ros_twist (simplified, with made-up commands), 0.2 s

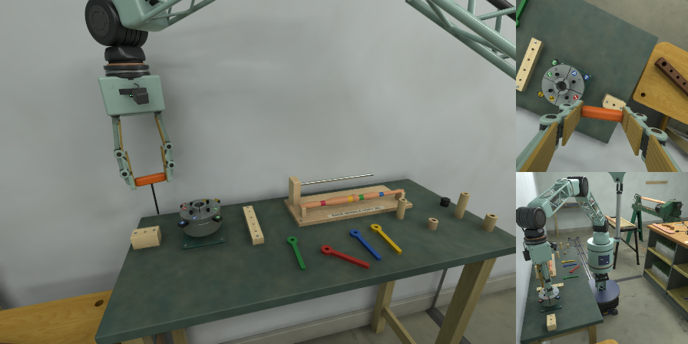R 860 -538 1072, 2 1 -100, 96 29 2, 73. Base. Camera 699 93 1325, -17 -90 -40, -98 21 -4

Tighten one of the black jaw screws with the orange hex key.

twist: {linear: {x: -0.213, y: 0.043, z: 0.044}, angular: {x: -0.02, y: 0.03, z: 1.22}}
gripper: {position: 0.064}
cmd_vel: {linear: {x: 0.000, y: 0.000}, angular: {z: 0.00}}
